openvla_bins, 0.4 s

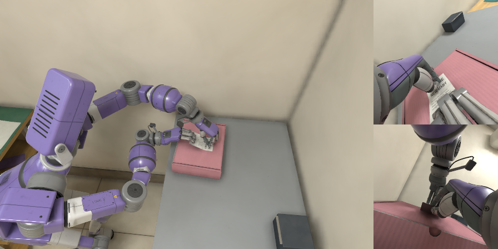R 24 61 1166, 86 27 43, 50 -42 -75, 2, tips 15 40 123, 21 56 124, 4 58 125, -13 58 121. L 101 87 1164, 6 69 72, -93 -23 29, 0, tips 14 -42 123, 21 -52 126, 4 -50 125, -13 -51 121. Base. Camera 1002, 1 -67 -74

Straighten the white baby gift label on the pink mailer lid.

113 121 124 128 128 128 21 128 124 128 128 128 128 128 129 128 128 129 128 128 128 128 128 128 128 0 128 127 128 128 128 127 128 128 128 128 128 128 128 128 128
